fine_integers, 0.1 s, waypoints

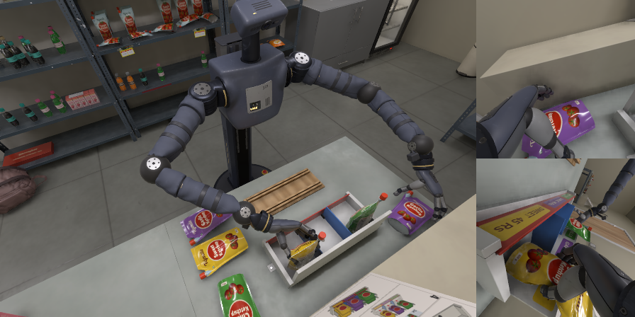R 671 -181 931, 95 5 -32, -8 99 -9, 51, tips 22 15 125, 21 82 126, 4 80 126, -12 87 122, -28 98 106. L 727 289 894, 12 -43 -90, -99 -12 -7, 96, tips 15 20 119, 21 -113 120, 4 -113 122, -13 -114 117, -27 -108 99. Base. Camera 806 -442 1658, -60 28 -75, 47 88 -5
67144,-18057,93110,-1326,18920,-271,5126,2230,1456,12526,2095,8177,12570,388,7987,12596,-1234,8714,12171,-2778,9764,10584,72732,28937,89435,21081,-19082,5582,9600,1499,1966,11895,2094,-11295,12028,414,-11349,12150,-1291,-11426,11748,-2720,-10840,9938,0,0,0

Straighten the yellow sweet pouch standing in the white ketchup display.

67037,-17926,91836,-1319,18893,-268,3633,1984,1976,12504,2070,7794,12540,380,7747,12561,-1240,8635,12167,-2759,9801,10601,72705,28961,89455,21082,-19166,5575,9600,1494,2037,11896,2088,-11299,12025,419,-11374,12181,-1286,-11429,11744,-2795,-11125,9662,0,0,1
